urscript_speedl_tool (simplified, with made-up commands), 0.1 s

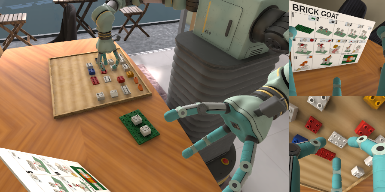R -162 522 835, 0 100 0, 45 0 -89, 45, tips 0 -30 146, 27 15 147, -26 15 146. L 100 296 195, -83 39 -41, -54 -76 36, 142, tips 0 82 147, 71 -41 147, -71 -41 147. Base. Camera 1345, 3 65 76, 100 -4 0

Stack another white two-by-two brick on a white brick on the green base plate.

right: speedl(in_tool([-0.005, -0.206, -0.001, 0.01, 0.01, 0.05]), a=5)
right: rq_move(175)
right: set_thumb([0.000, 0.000, 0.000])
right: set_index([0.000, 0.000, 0.000])
right: set_middle([0.000, 0.000, 0.000])
left: speedl(in_tool([0.000, 0.000, 0.000, 0.00, 0.00, 0.00]), a=5)
left: rq_move(0)
left: set_thumb([0.000, 0.000, 0.000])
left: set_index([0.000, 0.000, 0.000])
left: set_middle([0.000, 0.000, 0.000])
set_base([0.000, 0.000, 0.00])
